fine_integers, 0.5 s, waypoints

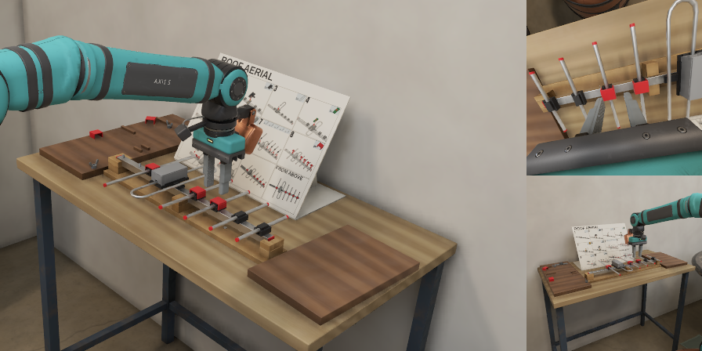R 516 383 101, 0 0 -100, -60 80 0, 35. Camera 337 -895 731, 19 89 -42, 98 -18 8
51575,38270,10061,-9896,29761,14,3509

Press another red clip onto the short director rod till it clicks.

43766,55976,12004,-13007,28585,1,3509
